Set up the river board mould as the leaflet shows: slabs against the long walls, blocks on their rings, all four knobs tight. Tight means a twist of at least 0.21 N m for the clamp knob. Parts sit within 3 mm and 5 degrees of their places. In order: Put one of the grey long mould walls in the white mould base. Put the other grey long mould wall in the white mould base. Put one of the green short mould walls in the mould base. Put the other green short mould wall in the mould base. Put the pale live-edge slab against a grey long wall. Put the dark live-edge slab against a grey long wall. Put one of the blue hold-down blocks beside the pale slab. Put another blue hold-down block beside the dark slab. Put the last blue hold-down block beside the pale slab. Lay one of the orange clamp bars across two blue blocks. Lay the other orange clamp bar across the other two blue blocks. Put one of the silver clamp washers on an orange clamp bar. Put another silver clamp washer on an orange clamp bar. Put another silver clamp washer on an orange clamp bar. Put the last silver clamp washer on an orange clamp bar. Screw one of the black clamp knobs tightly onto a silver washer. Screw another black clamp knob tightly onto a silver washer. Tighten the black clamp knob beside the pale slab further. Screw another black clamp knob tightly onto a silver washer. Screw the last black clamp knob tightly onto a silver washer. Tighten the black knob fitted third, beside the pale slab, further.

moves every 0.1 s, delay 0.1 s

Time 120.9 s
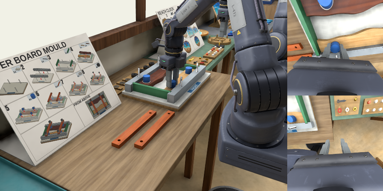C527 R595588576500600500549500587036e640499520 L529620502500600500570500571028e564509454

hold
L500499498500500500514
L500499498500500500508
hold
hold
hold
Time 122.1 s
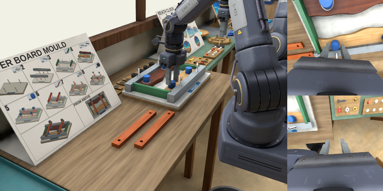C527 R595588576500600500549500587036e640499520 L529615502500600500570500571036e565508453

L489466480500512500500
L480480465500522500500
L474492454500528500500e481488465
L473497453500530500500e481491467
L473499453500530500500e481493467
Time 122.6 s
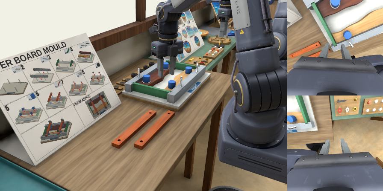C527 R595588576500600500549500587036e640499520 L521604487500600500589500545039e560501437

L473499453500530500500
L473500453500529500500
L473500452500530500500
L473500453500530500500
L473499454499530501500
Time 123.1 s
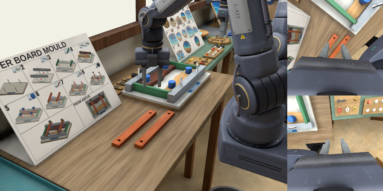C527 R595588576500600500549500587036e640499520 L507604463501600501600499494039e551498419

L473501453499530501500
L474506456500528500500
L482523469500520500500
L491538483500511501500e481508515
L498540494
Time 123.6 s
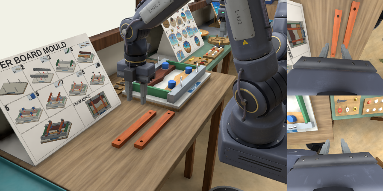C527 R595588576500600500549500587036e640499520 L495610443501600500587500451039e545500408

L500531498
L501519499500500500500
L501509499
hold
L500501500
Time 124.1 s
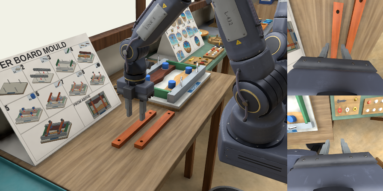C527 R595588576500600500549500587036e640499520 L495622442500600500586500449039e538503415

hold
hold
hold
L501504500
L501510500
L501518500
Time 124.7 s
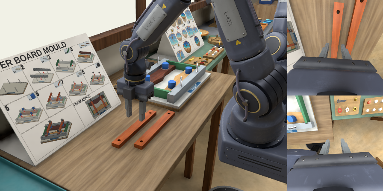C527 R595588576500600500549500587036e640499520 L495623443500600500586500449039e537504416

L501521500
L501520500
L501514500500500500461
L501508499
hold
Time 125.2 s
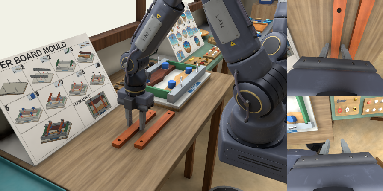C527 R595588576500600500549500587036e640499520 L495631443500600500586500449039e531508420

hold
hold
hold
L500498500
L500491500
L500482500
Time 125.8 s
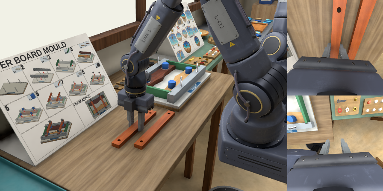C527 R595588576500600500549500587036e640499520 L495632443500600500586500449027e531508421

L501467499
L501454500500501500500
L502447504500504500500
L504449510500508500500
L507457522500517500500
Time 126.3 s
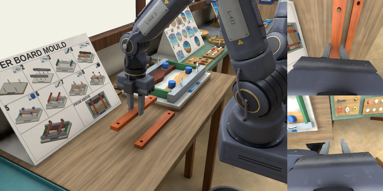C527 R595588576500600500549500587036e640499520 L495615444500600500585500448027e541501412

L510469532500525500500e509497502
L512483539500530500500
L514493541500532500500
L514498542500533500500
L514499542500533500500
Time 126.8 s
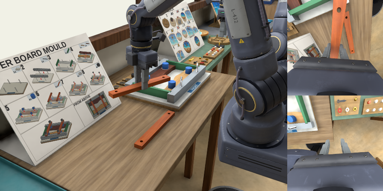C527 R595588576500600500549500587036e640499520 L500601460500600500555500417027e545500412

L514500542501533500500
L514500541501532500500
L514499541501532500500
L514499542500533500500
L513500541500532500500e495510527
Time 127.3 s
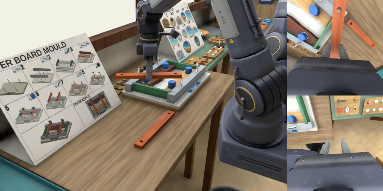C527 R595588576500600500549500587036e640499520 L506601480500600500506500400027e541503424

L513500539501531500500
L511503531501525500500
L508506521500518500500
L504508511500509500500
L501507503
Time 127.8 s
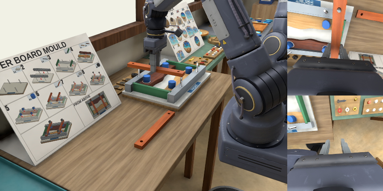C527 R595588576500600500549500587036e640499520 L512602500500600499453499412027e538508435

L500505499501500500500
hold
hold
L500500499
hold
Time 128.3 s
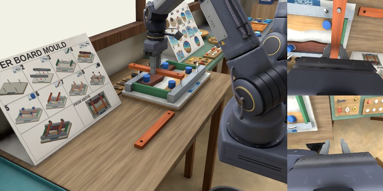C527 R595588576500600500549500587036e640499520 L512605501500600500450500413027e537509437

hold
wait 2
L503499502
L506500507
L509500512
L509500514
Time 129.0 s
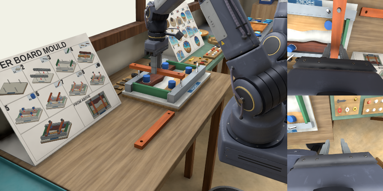C527 R595588576500600500549500587036e640499520 L514605503500600500451500413027e537510438

L508500512
L507501509
L504501505
L502502501
L501503499
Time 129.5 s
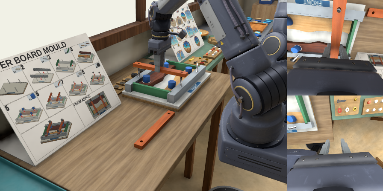C527 R595588576500600500549500587036e640499520 L517606509500600500451500413027e538511442

L500503498
L500503499
L500503499
hold
hold
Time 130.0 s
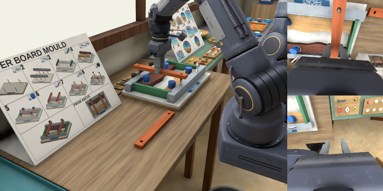C527 R595588576500600500549500587036e640499520 L517608509500600500451500413027e538512443

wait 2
L500503499
L500508499
L501511498
L501512498
L500510499
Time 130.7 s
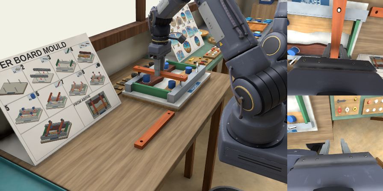C527 R595588576500600500549500587036e640499520 L517611509500600500451500413027e537513444

L500508499
L500503499
hold
hold
hold
hold
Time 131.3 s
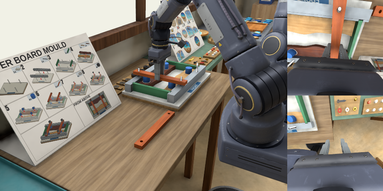C527 R595588576500600500549500587036e640499520 L517614509500600500451500413027e536514445

L500499499500500500515
L500499499500500500508
hold
hold
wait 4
L501495498
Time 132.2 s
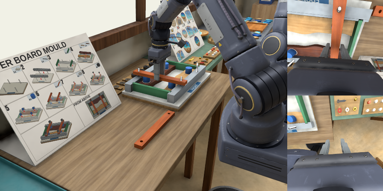C527 R595588576500600500549500587036e640499520 L517614509500600500451500413035e536514445

L501488498
L500477495500497500504e507490491
L499467487500492500500e510485483
L498469475500484500500e511482475
L497483461500475500500e510482470
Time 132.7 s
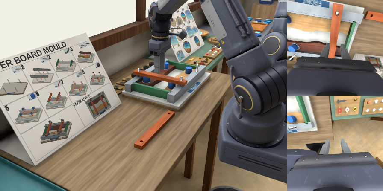C527 R595588576500600500549500587036e640498520 L517604506500600500457500410035e539510441

L496495452500468500500e511483468
L496500448500466500500e511484467
L497500449500467500500e511486468
L497499450500467500500e511488468
L496499449500467500500e512490468
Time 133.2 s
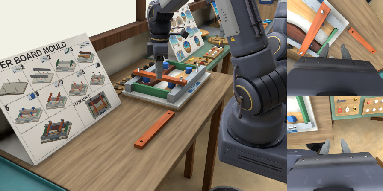C527 R595588576500600500549500587036e640499520 L515602481500600500512500401039e545501425

L496499449500467500500
L496499449499467499500
L496500449499466500500
L496501449499466500500
L497503450500467500500
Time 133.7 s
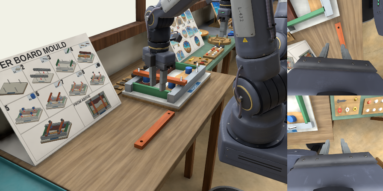C527 R595588576500600500549500587036e640499520 L513602456500600500566500425039e551497407

L497515459500473500500
L498534475500484500500
L499544489499493500500
L500541496
L501528499
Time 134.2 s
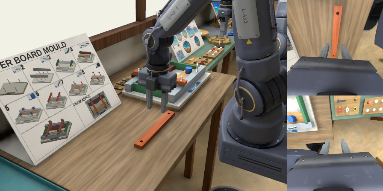C527 R595588576500600500549500587036e640499520 L512616442500600500587500451039e550498404

L501514500
L501505500
hold
hold
hold
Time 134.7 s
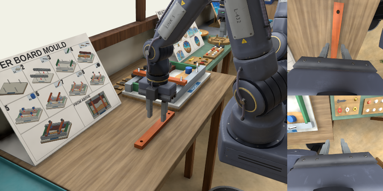C527 R595588576500600500549500587036e640499520 L512622442500600500587500451039e545499411

L501505499
L501511500
L501519500500501500500
L501522500
L501520500
L501514500500500500461
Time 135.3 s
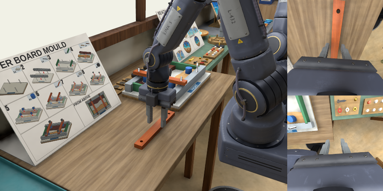C527 R595588576500600500549500587036e640499520 L512629442500600500586500450039e540502416

L501507499e497503508
Le500501505
hold
hold
hold
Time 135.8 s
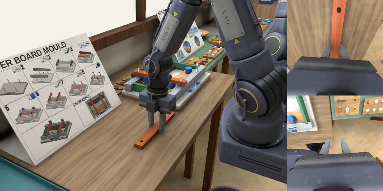C527 R595588576500600500549500587036e640499520 L512633442500600500586500450027e538504420

L500498500
L500491500
L501481499
L501465499
L501452501
L502445507500503500500
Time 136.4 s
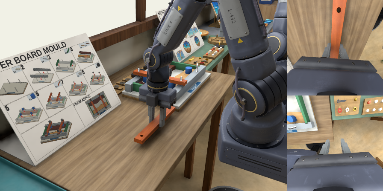C527 R595588576500600500549500587036e640499520 L512625442500600500586500450027e544500414

L504447515500508500500
L508458530500514500500
L511471543500520500500
L513485551500524500500
L514494555500525500500
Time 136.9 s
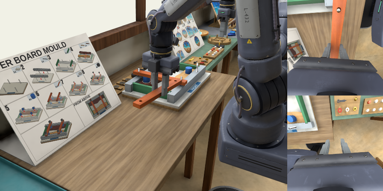C527 R595588576500600500549500587036e640499520 L515602453500600500576500435027e553497404

L514499554500525499500e494504540
L514500554501525499500
L514500553501524500500
L514499553501524500500
L513499553501525500500
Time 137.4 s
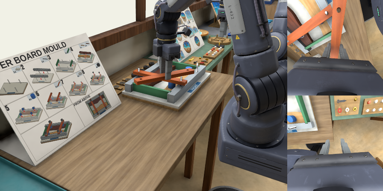C527 R595588576500600500549500587036e640499520 L521601482500600499540499409027e550499423

L513499554501526500500
L513500554501525500500
L514500554501524500500e499519540
L513500553501524500500
L514499553501525500500
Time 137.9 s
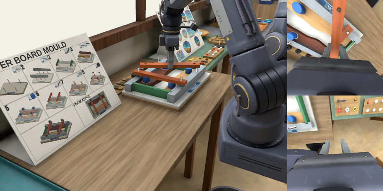C527 R595588576500600500549500587036e640499520 L528601510500600499497499400027e547507442

L513499552501525500500
L513500551501524500500
L510503541501519500500
L507506529501514501500
L504507514501507501500
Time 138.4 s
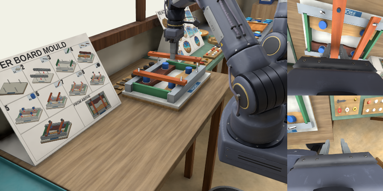C527 R595588576500600500549500587036e640499520 L534602536501600500456500410027e546521462

L502507504
L500504500500500500500
L500503499
hold
L500500498
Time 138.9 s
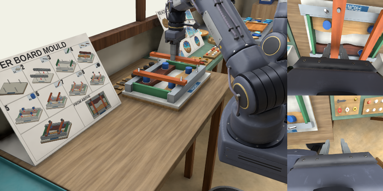C527 R595588576500600500549500587036e640499520 L535605540500600500451500413027e547525466

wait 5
L500499498
hold
hold
hold
L503499503
L506499507
L508500512
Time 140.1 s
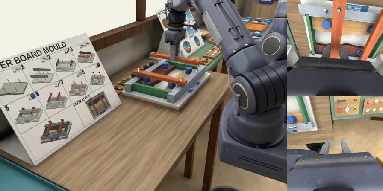C527 R595588576500600500549500587036e640499520 L535605541500600500451500413027e547525466

L509500513500501500500
L509500512
L507500510
L504501505501500500500
L502502501
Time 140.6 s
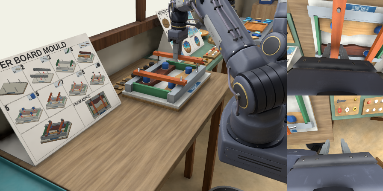C527 R595588576500600500549500587036e640499520 L539606547500600499450499413027e549530471

L500502499
L500502499
L500503499
L501504498
hold
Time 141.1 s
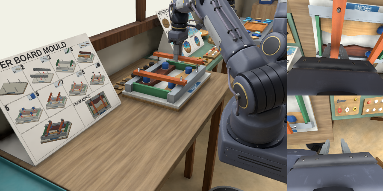C527 R595588576500600500549500587036e640499520 L539607548500600500450500413027e549531472

L500500499
hold
hold
L500503498
L500507498
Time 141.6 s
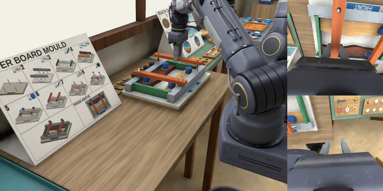C527 R595588576500600500549500587036e640499520 L539608548500600500450500413027e549531472

L500511499
L500511499
L501510499
L501507499
hold
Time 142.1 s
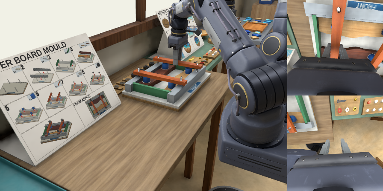C527 R595588576500600500549500587036e640499520 L539613548500600500450500413027e549533473

L500500498
hold
hold
L500499499500500500514
L500499499500500500508
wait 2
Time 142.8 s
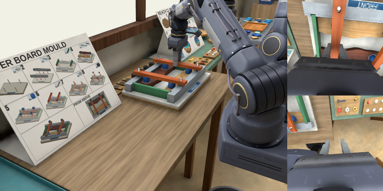C527 R595588576500600500549500587036e640499520 L539614548500600500450500413027e549533473

hold
hold
L501498499
L501491499
L498482498500499500500
L487477494500490500500
